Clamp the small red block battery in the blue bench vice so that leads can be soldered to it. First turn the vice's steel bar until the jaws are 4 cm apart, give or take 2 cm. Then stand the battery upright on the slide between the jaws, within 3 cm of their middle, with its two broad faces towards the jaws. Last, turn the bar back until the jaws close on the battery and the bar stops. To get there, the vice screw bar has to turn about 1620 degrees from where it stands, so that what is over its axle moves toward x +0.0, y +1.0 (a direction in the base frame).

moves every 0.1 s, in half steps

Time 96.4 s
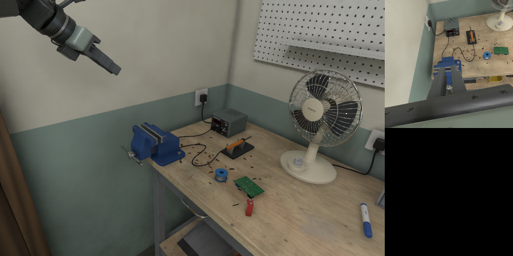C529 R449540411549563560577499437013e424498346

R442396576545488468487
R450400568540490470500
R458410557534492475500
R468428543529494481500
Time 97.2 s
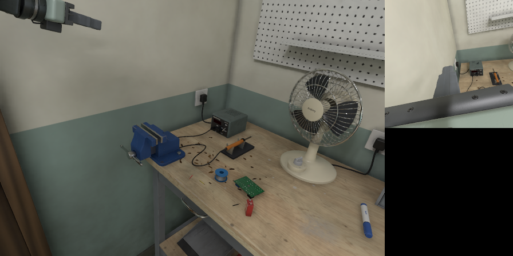C529 R436515428555526579582500443000e407498351

hold
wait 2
R503506499e503508499
R500514500e501516498
R500520500e501522498
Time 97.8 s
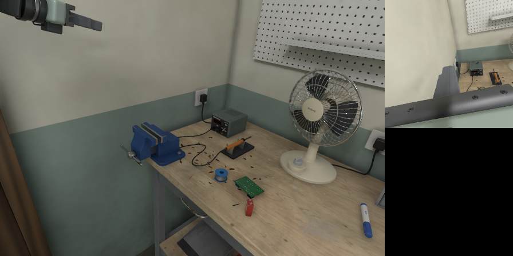C529 R436517428555526579582500443000e407499351

R500526500e501528498
R500532500e501536498
R500540500e500538500
R500546500e502542501
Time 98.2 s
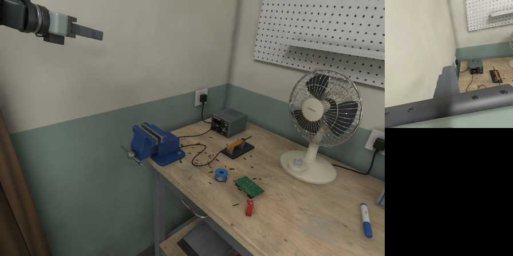C529 R436524428555526579582500443000e407506351

R500550500e502544501
R500552500e502544501
R500552500e502544501
R500550500503500499500e502544501
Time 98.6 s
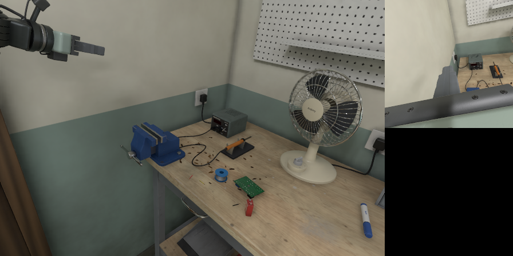C529 R436533428555527579582500443000e407516351

R500550500e502544501
R500548500e503544499
R502546501e501544498
R500550500e502544501
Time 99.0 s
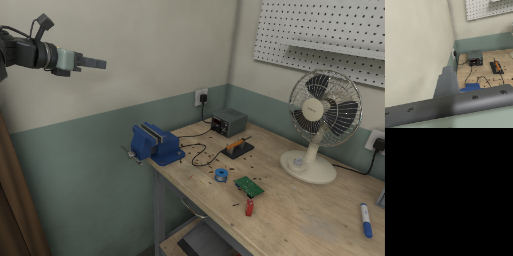C529 R436544428555527579582500443000e407526351

R500550500e500544500
R500548500e501544498
R500548500e501544498
R500550500e501544498
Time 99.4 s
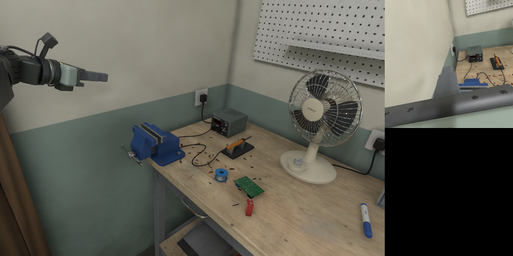C529 R436553428555527579582500443000e407536351

R500546500e501544498
R501546498e501544498
R501548498e501544498
R500550500e502544501
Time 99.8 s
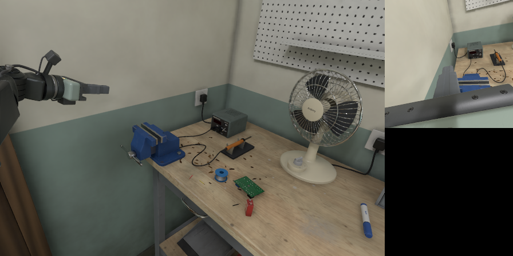C529 R436564428555527579582500443000e407546351

R500550500e501544503
R500546500e500544500
R500548500e500544500
R500548500e500544500
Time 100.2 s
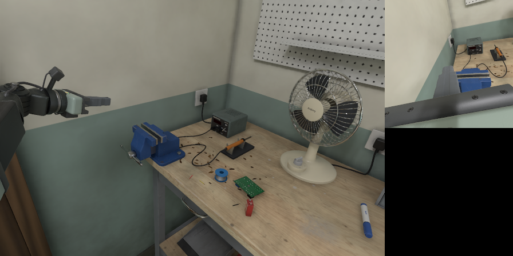C529 R436574428555527579582500443000e407556351

R500548500e500544500
R500550500e502544501
R500550500e502544501
R500548500e500544500
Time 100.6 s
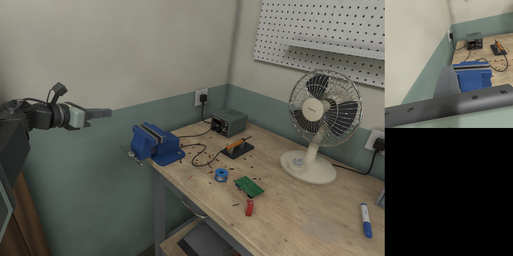C529 R436585428555528579582500443000e407566351

R500548500e500544500
R500548500e500544500
R500548500e502544501
R500548500e502544501
